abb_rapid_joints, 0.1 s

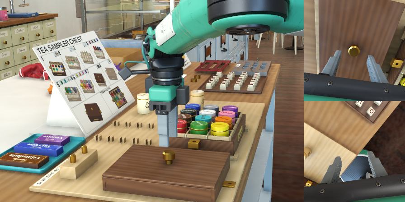R joints 117 89 -104 118 -83 101 -105, 425 -486 231, 0 0 -100, -71 -71 0, 55. L joints 109 55 -119 117 94 -73 59, 508 271 110, 0 0 -100, -1 -100 0, 55. Torso joints 557. Base. Camera 231 1196 451, 31 -92 -26, -95 -31 -3
T_ROB_R: MoveAbsJ [117.0,88.8,-103.7,118.0,-83.2,101.0,-105.3], vmax, fine, tool0;
T_ROB_R: g_MoveTo 55.3;
T_ROB_L: MoveAbsJ [109.0,54.6,-119.4,117.0,93.7,-72.7,58.6], vmax, fine, tool0;
T_ROB_L: g_MoveTo 55.1;
Set_torso [556.6];
Set_base [0.0,0.0,0.0];

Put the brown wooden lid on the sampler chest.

T_ROB_L: MoveAbsJ [108.4,54.5,-119.6,116.8,93.1,-72.3,59.1], vmax, fine, tool0;
T_ROB_L: g_MoveTo 51.2;
Set_base [-0.2,0.0,0.0];
